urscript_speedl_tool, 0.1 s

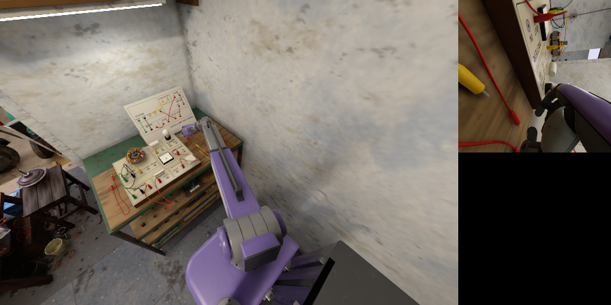R -308 768 825, -35 73 59, -89 -6 -46, 7, tips 18 29 104, 18 66 105, 7 37 86, -8 31 79, -18 32 71. Base. Head -42 50. Camera 1673, 0 76 65, 100 0 0

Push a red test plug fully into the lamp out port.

speedl(in_tool([0.023, -0.002, 0.020, 0.00, 0.00, 0.00]), a=5)
rq_move(238)
set_thumb([0.000, 0.000, 0.000])
set_index([0.000, 0.000, 0.000])
set_middle([0.000, 0.000, 0.000])
set_ring([0.000, 0.000, 0.000])
set_little([0.000, 0.000, 0.000])
set_base([0.000, 0.000, 0.00])
set_head([0.00, 0.00])
